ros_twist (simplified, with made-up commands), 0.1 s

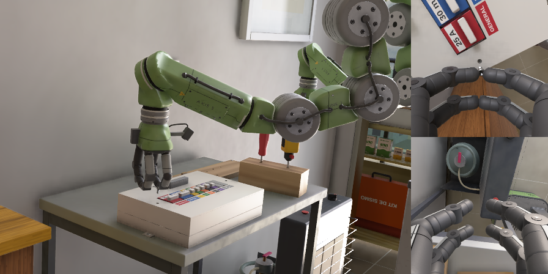R 439 -372 965, 0 0 -100, -98 -18 0, 14, tips 19 -15 146, 18 15 147, -18 15 147, -18 -16 147. L 385 467 943, 0 0 -100, -86 51 0, 3, tips 18 11 130, 18 -8 130, -18 -7 130, -18 6 130. Base. Camera -371 1343 1313, 57 -80 -21, -80 -59 8

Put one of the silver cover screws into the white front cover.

right_twist: {linear: {x: 0.000, y: 0.000, z: 0.000}, angular: {x: 0.00, y: 0.00, z: 0.00}}
right_gripper: {position: 0.014}
right_thumb: {thumb_x: 0.000, thumb_y: 0.000, thumb_z: 0.000}
right_index: {index_x: 0.000, index_y: 0.000, index_z: 0.000}
right_middle: {middle_x: 0.000, middle_y: 0.000, middle_z: 0.000}
right_ring: {ring_x: 0.000, ring_y: 0.000, ring_z: 0.000}
left_twist: {linear: {x: 0.000, y: 0.000, z: 0.000}, angular: {x: 0.00, y: 0.00, z: 0.00}}
left_gripper: {position: 0.000}
left_thumb: {thumb_x: 0.000, thumb_y: 0.000, thumb_z: 0.000}
left_index: {index_x: 0.000, index_y: 0.000, index_z: 0.000}
left_middle: {middle_x: 0.000, middle_y: 0.000, middle_z: 0.000}
left_ring: {ring_x: 0.000, ring_y: 0.000, ring_z: 0.000}
cmd_vel: {linear: {x: 0.000, y: 0.000}, angular: {z: 0.00}}
